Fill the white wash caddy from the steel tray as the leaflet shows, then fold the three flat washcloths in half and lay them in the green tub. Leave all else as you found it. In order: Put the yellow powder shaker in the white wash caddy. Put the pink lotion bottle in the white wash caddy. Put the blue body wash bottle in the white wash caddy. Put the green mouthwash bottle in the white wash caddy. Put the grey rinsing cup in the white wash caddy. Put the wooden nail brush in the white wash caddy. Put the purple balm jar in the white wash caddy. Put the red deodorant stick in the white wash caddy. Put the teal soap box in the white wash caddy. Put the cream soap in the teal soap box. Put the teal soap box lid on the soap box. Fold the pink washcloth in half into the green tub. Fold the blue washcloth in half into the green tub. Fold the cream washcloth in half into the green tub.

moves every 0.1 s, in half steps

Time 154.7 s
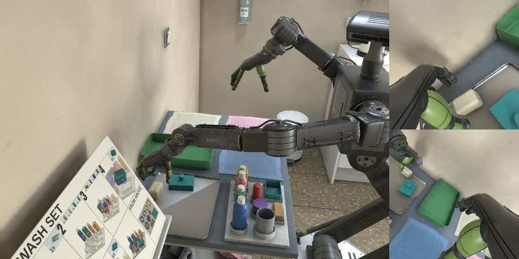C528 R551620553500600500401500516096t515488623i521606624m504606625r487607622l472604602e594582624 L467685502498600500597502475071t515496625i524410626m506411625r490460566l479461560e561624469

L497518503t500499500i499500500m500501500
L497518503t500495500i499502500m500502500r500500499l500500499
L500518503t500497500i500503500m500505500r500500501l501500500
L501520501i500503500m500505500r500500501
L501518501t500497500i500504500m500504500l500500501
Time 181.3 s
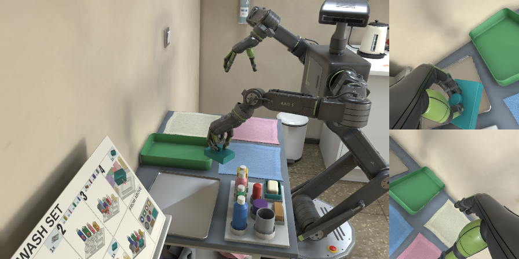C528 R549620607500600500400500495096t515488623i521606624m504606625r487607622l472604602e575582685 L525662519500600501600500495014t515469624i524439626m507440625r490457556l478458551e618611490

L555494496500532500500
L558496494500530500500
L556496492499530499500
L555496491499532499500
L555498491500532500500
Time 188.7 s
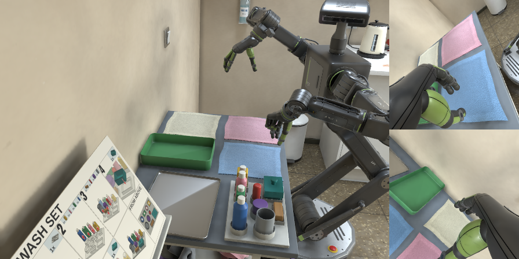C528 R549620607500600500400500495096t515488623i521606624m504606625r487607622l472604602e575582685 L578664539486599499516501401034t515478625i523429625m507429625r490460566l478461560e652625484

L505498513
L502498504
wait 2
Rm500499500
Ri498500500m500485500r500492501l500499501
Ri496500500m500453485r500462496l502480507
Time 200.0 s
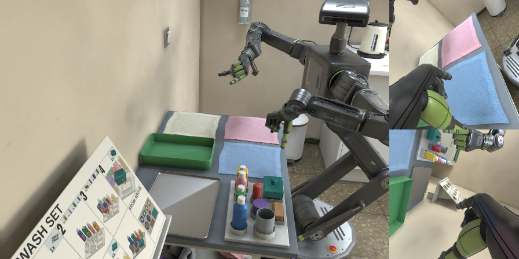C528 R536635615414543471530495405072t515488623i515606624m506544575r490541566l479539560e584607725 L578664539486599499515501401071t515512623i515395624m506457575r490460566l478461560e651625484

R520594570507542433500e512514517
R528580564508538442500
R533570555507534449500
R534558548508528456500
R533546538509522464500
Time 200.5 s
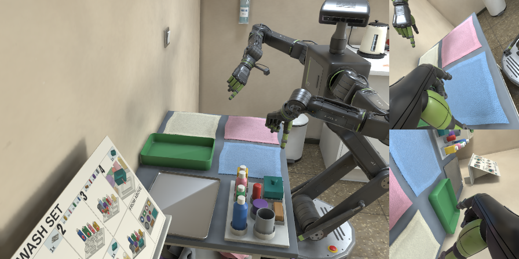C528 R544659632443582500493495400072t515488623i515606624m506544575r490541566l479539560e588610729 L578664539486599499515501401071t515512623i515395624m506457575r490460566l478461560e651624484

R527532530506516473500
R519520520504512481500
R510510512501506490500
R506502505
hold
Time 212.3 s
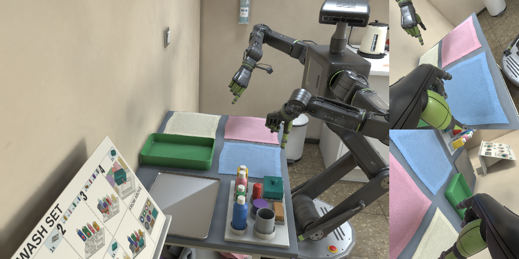C528 R549664637457590507483500401072t515488623i515606624m506544575r490541566l479539560e589611731 L578664539486599499515501401071t515512623i515395624m506457575r490460566l478461560e651624484

R501502501t500502501i500498501 L503500514499502501500t500496502i500502501
R501504501t500512501i500489501 L505502530499504501500t501482502i500511502
R503510503t500512501i500488501 L507504545499506501500t500483501i500511501
R503512503t500513501i500487500 L509506558501508501500i500513500
R503516503i500488500 L513508569501510501500t500490500i500511500
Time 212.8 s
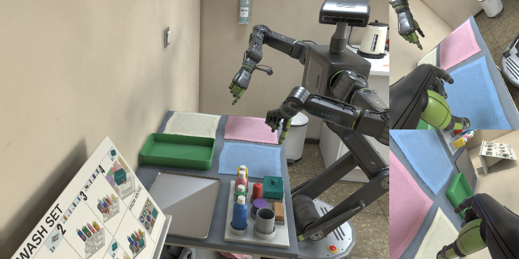C528 R549666637457590507483500401052t515501626i515592625m506544575r490541566l479539560e589612731 L579665548485599499511501401047t515495624i515408625m506457575r490460566l478461560e648623484

R503516503501502501500t500505498i500488500 L514510576500510503500t500493500i500512500
R504518501t500509499i500494500 L514510582500510503500t500492500i500505500m500500499l501500499e449478505
R503518500500500500500t500502500i500496500 L513510580500510503500t501481498i501515499m500500497r500500498l501499498e442472506
R503518500t501515499i501483498m500500498r500500498l500501498 L514508579500510503500t500495500i500507500m500500499r500500499l500500499e435470511
R503520503t500504500i500496500m500499500r500499500l500501500 L514510579500510503500t501485497i501518497m500500498r500500498l500499498e428470515
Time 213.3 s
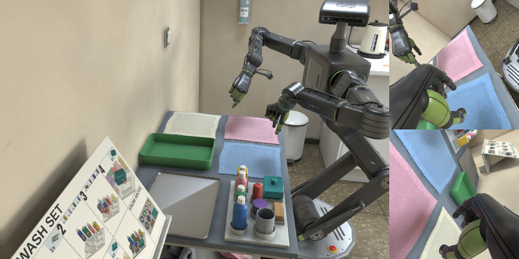C528 R550671637457590508483500402035t515511624i516576625m506544574r490541566l479539559e588615730 L583668569483599500501500400021t515477624i516426625m506456573r490460565l479461558e633617486

R504516501500500500500t501518498i501487498m500500498r500500498l500501498 L514508579501510501500t499509500i499494500m500500502r500500501l500500501
R504516501t499497500i499509501m500500501r500500501l500500501 L514510579501510501500t500510501
R504518501 L513510577500510503500
R503518500 L513508577502510504500e413470547
R503518500 L513508577502510504500e414472551
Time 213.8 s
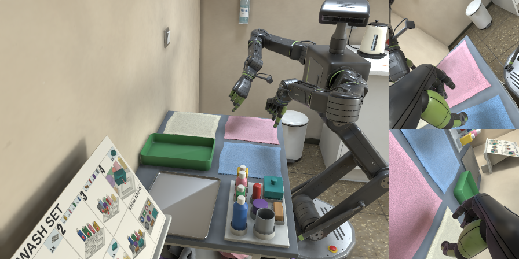C528 R550676637457590508483500402033t515514624i515579625m506544574r490540566l479539560e587618730 L585671590481598502492500400033t515486625i515420625m506456575r490460566l479461559e610609495

R504518501 L514510576501510501500e415478560
R504518501 L514516576501510501500e415486568
R506522500 L513520575500510503500
R506528500 L511532568
R506532500 L511542562
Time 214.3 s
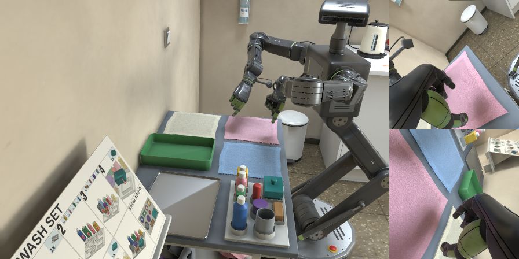C528 R551683637457590508483500402034t515513624i515580625m506544574r490540566l479539560e587622730 L588677610480598503484499401034t515487625i515420625m506456575r490460566l479461559e587606514

R506532500501500501500 L509548558503500500500
R504534498 L508548556
R504532498 L506544552
R506528500 L506540546
R504520501 L506530535
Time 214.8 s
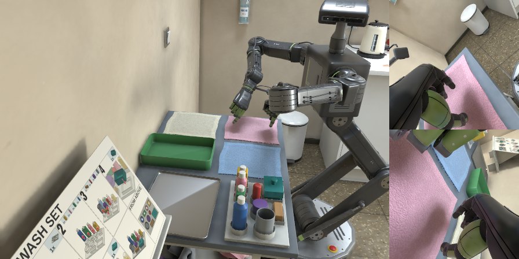C528 R552692637457590508483500402034t515513624i515580625m506544574r490540566l479539560e586628729 L590690625480598503483500401034t515487625i515420625m506456575r490460566l479461559e575621530

R503514500 L504522523
L503510511
R503500497
hold
hold
hold
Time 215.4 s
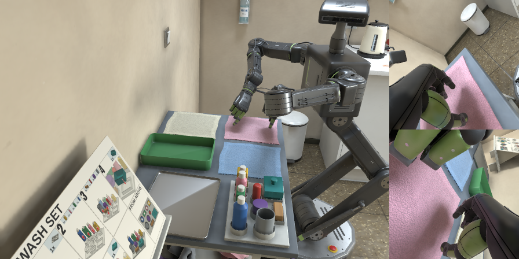C528 R552694637457590508483500402034t515513624i515580625m506544574r490540566l479539560e586629729 L590693628480598503483500401034t515487625i515420625m506456575r490460566l479461559e574625534

hold
R503498497 L503500497
L501500496
R503498497
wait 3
R501500499 L501500499
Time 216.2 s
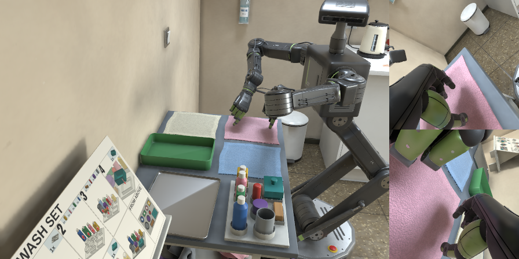C528 R552694636457590508483500402034t515513624i515580625m506544574r490540566l479539560e586630729 L590693628480598503483500401034t515487625i515420625m506456575r490460566l479461559e574625533

R501502499 L501504499503500500500
R501504499 L503508500
R501506499 L501510501
R500510500 L501512501
R500512500 L501514501503498500500
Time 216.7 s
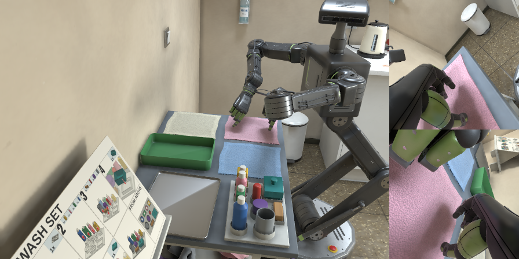C528 R552696637457590508483500402034t515513624i515580625m506544574r490540566l479539560e586631729 L590696628480598504484501401034t515487625i515420625m506456575r490460566l479461559e574628533

R501512499 L501514501
R501512499 L500514500
R501512499 L500512500
R503510500 L500510500
R503508500 L503508500
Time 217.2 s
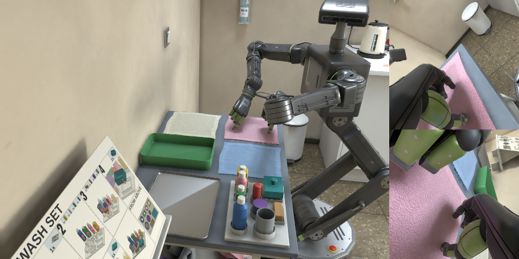C528 R552700636457590508483500402034t515513624i515580625m506544574r490540566l479539560e586633728 L590700628480598505484502401034t515487625i515420625m506456575r490460566l479461559e575632533

R500504500 L503506500
hold
R501498499
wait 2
R501500499 L501502499
R501502499 L501504499
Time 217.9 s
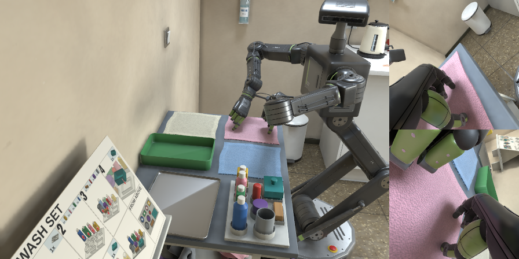C528 R552700636457590508483500402034t515513624i515580625m506544574r490540566l479539560e586634728 L590701629480598505484502401034t515487625i515420625m506456575r490460566l479461559e575633533

Lt499499499
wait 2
Lt500499500
R503500500
R503500500501500499500t500501501 L501502499497500500500
R501502499t501501501
L501502499497500500500t500499501
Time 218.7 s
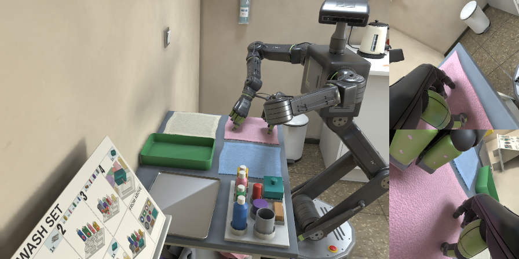C528 R552701636457590508483501402034t515513625i515580625m506544574r490540566l479539560e586634728 L590701628480598504484500401034t515487624i515420625m506456575r490460566l479461559e574633534

hold
Ri501501500 Li501500501
Lt501499500
Rt501505500i501495500 Lt501495500i501505500
Ri500495500
Lt500495500i500505500
Rt500505499i500495500 Li500505500
Ri501495500 Lt500495500
Rt501505500i501495500 L500502500i500506500
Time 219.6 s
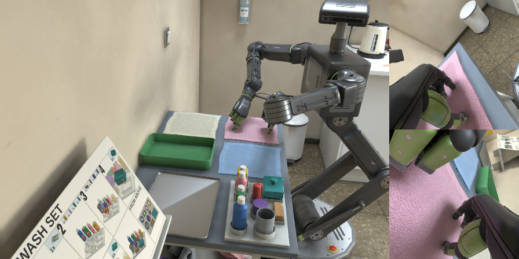C528 R552701636457590508483501402029t514516624i514577625m506544574r490540566l479539560e586634728 L590701628480598503484500401031t514485625i514421626m506456575r490460566l479461559e574632534

Rt501505500i501494500 Lt501494500
Li501506500
Rt501505500i500494500 Li501507499
Rt501505500i500493500 Lt501494499
Rt501505500
Rt501506500i501492500 Lt500499499i500505500
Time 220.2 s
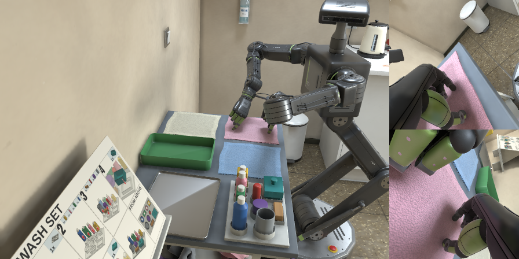C528 R552701636457590508483501402023t514521625i514574626m506544574r490540566l479539560e586634728 L590701628480598503484500401026t515481624i515425625m506457574r490460566l479461559e574632534

Rt501506499i501491499
Rt501506499i501495499 Li500505500
Rt501506500 Li500506499
Li500507499
Rt500505500
Rt500507499 Lt501500500
Rt500508499
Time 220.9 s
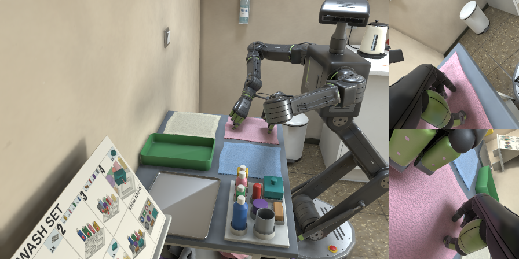C528 R552701636457590508483501402017t514526625i515571626m506544574r490540566l479539560e586634728 L590701629480598503484500401025t514483624i514428625m506457574r490460566l479461559e574632534

Li501505500
Ri500498500
Rt501506500 Lt501493500i501507499
Lt502477496i503522494m500500497r500500498l500500498
Rt501506499 Lt504464489i506535486r500500497
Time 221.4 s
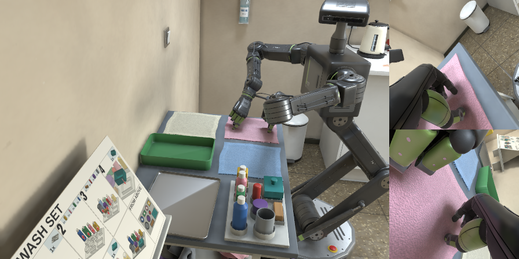C528 R552701636457590508483501402013t514530625i514572626m506544574r490540566l479539560e586634728 L590701629480598503484500401007t515471623i516441623m506457573r490460565l479461558e574632534

Rt502510497i502490498 Lt504463486i506535484m500500497r500500497l501500497
Rt503524491i504476493m500500497r500500497l500500498 Lm500500497r500500497
Rt505535484i506464485 Lt504475489i505524488m500500497r500500497l501499498
Rt505531483i506468484m500500497r500500497l501500497 Lt504474489i505525487m500500497r500500497l501499498
Rm500500497r500500497 Lt504473488i505526486m500500497r500500497l500500498
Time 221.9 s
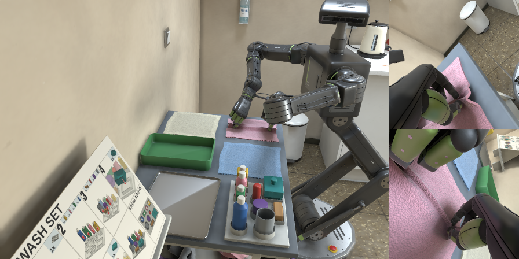C528 R552701636457590508483501402000t515543621i516560623m507544571r490540563l479539557e586634728 L590701629480598503484500401000t515463622i517447622m506457568r490460560l479460555e574632534

Rt504528484i505471485m500500497l501501498 Lt504471486i506528484m500500497l500500498
Rt505528484i506470485m500500497r500500497l500500498 Lt504470486i506529484m500500497r500499497l500500498
Rt505528484m500500497r500500497l500500498 Li506530483m500500497l500499498
Rt505529484i506469484m500500497l500500498 Lt504468485m500499498
Ri506469484m500500497r500501497l500501498 Li507531482m500499498r499499499l500499499
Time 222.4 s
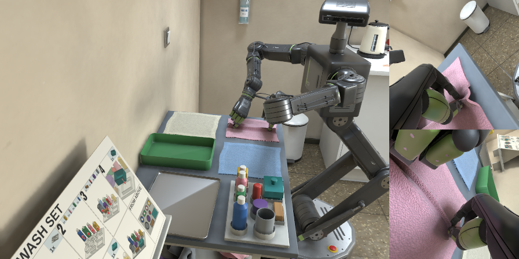C528 R552701636457590508483501402000t515544622i516560624m507544566r491540559l479540554e586634728 L590701629480598503484500401000t515464623i517448623m506456564r490459557l479459552e574632534

Rm500500497l500501498 Lt505467483l500499499
Rl500501498 Lt505466483i507532481r499499499
Rt505530483i506468483m500501498r499501499 Lr500498499
Rl500501499 Li507532480
R500498500r499501499 L500504497t505464482i507532480
R500494500r500501499 L500502497
R500490500r500502499 L500496497
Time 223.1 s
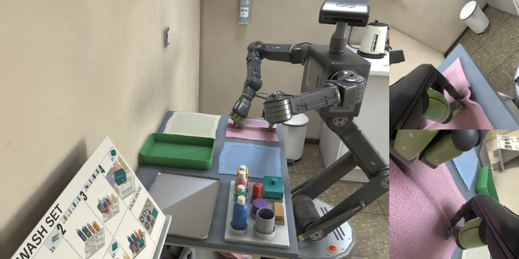C528 R552700636457590508483501402000t516544622i516560624m507545563r490542556l478542551e586634728 L590701629480598503484500401000t515464623i517449624m506455563r490457556l478458551e574632534

R501488501 L500492497i507533480
R500482500 L501486499i507533479
R501478499e496480499 L504480498t505463481i507534479e497476503
R503474497 L504474498e497472503
R503472497 L504472498
